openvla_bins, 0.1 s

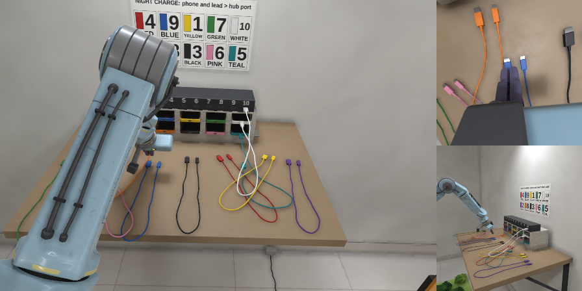R -215 20 928, -5 44 90, 100 5 3, 2. Camera 609, 5 -83 -56

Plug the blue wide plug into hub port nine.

129 128 131 133 129 129 21
